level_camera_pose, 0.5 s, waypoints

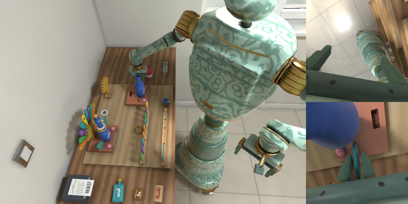R -145 1042 953, -1 99 -14, -100 0 7, 20. L 321 740 269, 0 100 0, -70 0 71, 110. Base. Camera 1126, -4 80 60, 100 5 0
R464760488499599486400500507020 L580685317500600500430500571110 B500500500

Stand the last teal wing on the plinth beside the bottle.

R464750490499599486400500507020
